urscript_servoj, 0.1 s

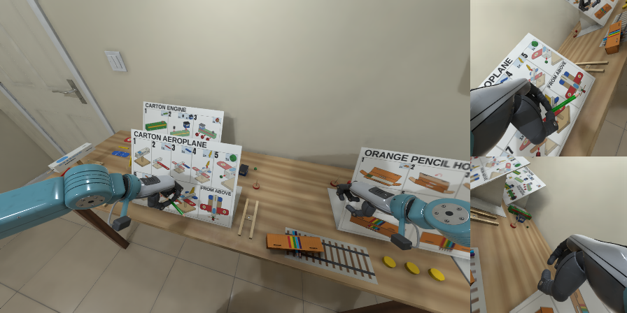R joints -27 119 -8 126 147 22 -46, 451 -326 130, 24 10 -96, 89 36 26, 5, tips 17 33 106, 18 62 108, 6 43 74. L joints 50 71 -55 133 55 -52 26, 427 216 138, 7 -5 -100, -80 59 -9, 0, tips 18 -37 106, 19 -53 108, 6 -44 66. Torso joints 287. Base. Head 3 41. Camera 160 4 570, 75 4 -66, 5 -100 0
servoj([-0.4668, 2.0838, -0.1352, 2.2078, 2.5705, 0.3815, -0.8049]) # right
rq_move(242) # right
set_thumb([0.017, 0.033, 0.106]) # right
set_index([0.018, 0.062, 0.108]) # right
set_middle([0.006, 0.043, 0.074]) # right
servoj([0.8752, 1.2410, -0.9662, 2.3143, 0.9571, -0.9076, 0.4522]) # left
rq_move(255) # left
set_thumb([0.018, -0.037, 0.106]) # left
set_index([0.019, -0.053, 0.108]) # left
set_middle([0.006, -0.044, 0.066]) # left
set_torso([0.287])
set_base([0.000, 0.000, 0.0000])
set_head([0.0496, 0.7195])

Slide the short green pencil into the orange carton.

servoj([-0.4683, 2.0857, -0.1335, 2.2084, 2.5720, 0.3832, -0.8049]) # right
rq_move(241) # right
set_index([0.018, 0.061, 0.108]) # right
servoj([0.8750, 1.2419, -0.9662, 2.3132, 0.9583, -0.9060, 0.4508]) # left
set_thumb([0.018, -0.039, 0.105]) # left
set_index([0.020, -0.050, 0.106]) # left
set_base([-0.018, -0.053, 0.0016])
